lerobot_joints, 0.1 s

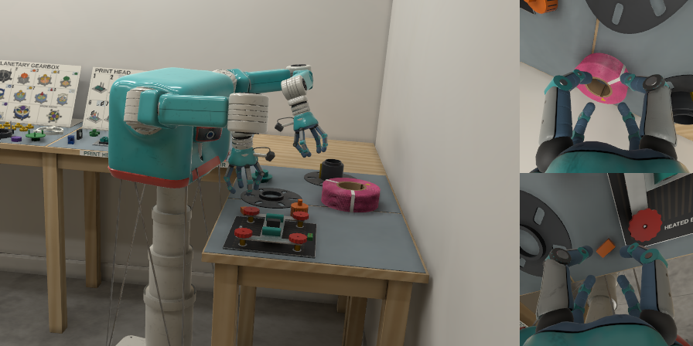R joints 93 37 -85 136 -99 76 82, 262 -65 943, 8 8 -99, -79 -60 -11, 54, tips 0 -34 124, 33 0 123, 0 33 123, -33 0 123. L joints 78 67 -65 136 -107 80 -106, 406 188 1017, 41 -13 -90, -88 20 -43, 55, tips 0 34 123, 35 0 124, 0 -35 123, -35 0 123. Torso joints 447. Base. Camera 772 -1641 1471, -27 92 -28, 95 30 6
{"right_j1.pos": 93.2, "right_j2.pos": 36.6, "right_j3.pos": -84.6, "right_j4.pos": 136.1, "right_j5.pos": -98.8, "right_j6.pos": 76.1, "right_j7.pos": 82.4, "right_grip.pos": 43, "right_thumb_x.pos": 0.0, "right_thumb_y.pos": -33.9, "right_thumb_z.pos": 123.6, "right_index_x.pos": 33.4, "right_index_y.pos": 0.0, "right_index_z.pos": 123.1, "right_middle_x.pos": 0.0, "right_middle_y.pos": 33.2, "right_middle_z.pos": 123.1, "right_ring_x.pos": -33.2, "right_ring_y.pos": 0.0, "right_ring_z.pos": 122.9, "left_j1.pos": 78.4, "left_j2.pos": 67.5, "left_j3.pos": -64.6, "left_j4.pos": 135.7, "left_j5.pos": -106.8, "left_j6.pos": 80.0, "left_j7.pos": -106.2, "left_grip.pos": 44, "left_thumb_x.pos": 0.0, "left_thumb_y.pos": 34.4, "left_thumb_z.pos": 123.0, "left_index_x.pos": 34.9, "left_index_y.pos": 0.0, "left_index_z.pos": 123.5, "left_middle_x.pos": 0.0, "left_middle_y.pos": -34.5, "left_middle_z.pos": 123.0, "left_ring_x.pos": -34.7, "left_ring_y.pos": 0.0, "left_ring_z.pos": 123.2, "t1.pos": 446.7, "forward.pos": 0.0, "left.pos": 0.0, "turn_left.pos": 0.0}

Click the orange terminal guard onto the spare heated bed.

{"right_j1.pos": 93.1, "right_j2.pos": 36.2, "right_j3.pos": -84.7, "right_j4.pos": 136.1, "right_j5.pos": -99.5, "right_j6.pos": 76.1, "right_j7.pos": 82.2, "right_grip.pos": 43, "right_thumb_x.pos": 0.0, "right_thumb_y.pos": -34.7, "right_thumb_z.pos": 123.9, "right_index_x.pos": 33.6, "right_index_y.pos": 0.0, "right_index_z.pos": 123.5, "right_middle_x.pos": 0.0, "right_middle_y.pos": 33.6, "right_middle_z.pos": 123.2, "right_ring_x.pos": -33.5, "right_ring_y.pos": 0.0, "right_ring_z.pos": 123.0, "left_j1.pos": 76.5, "left_j2.pos": 75.9, "left_j3.pos": -63.3, "left_j4.pos": 136.5, "left_j5.pos": -101.8, "left_j6.pos": 80.3, "left_j7.pos": -110.0, "left_grip.pos": 44, "left_thumb_x.pos": 0.0, "left_thumb_y.pos": 34.4, "left_thumb_z.pos": 123.0, "left_index_x.pos": 34.8, "left_index_y.pos": 0.0, "left_index_z.pos": 123.6, "left_middle_x.pos": 0.0, "left_middle_y.pos": -34.6, "left_middle_z.pos": 123.0, "left_ring_x.pos": -34.0, "left_ring_y.pos": 0.0, "left_ring_z.pos": 123.4, "t1.pos": 446.7, "forward.pos": 0.0, "left.pos": 0.0, "turn_left.pos": 0.0}
